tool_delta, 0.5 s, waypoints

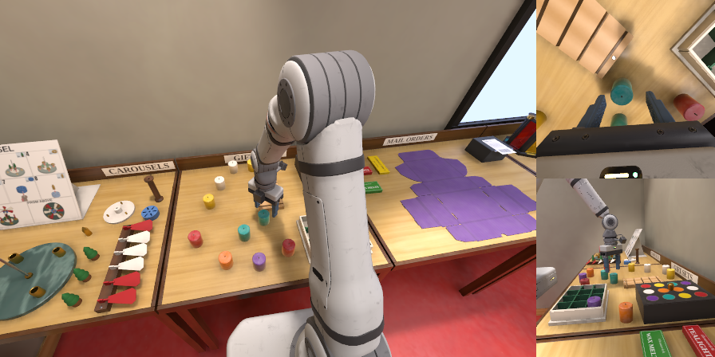R -7 625 496, 1 100 -1, 81 -1 -58, 64. Base. Camera 705, 0 69 72, 100 0 0

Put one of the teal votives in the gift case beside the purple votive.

R496492525501500500500 B500500500
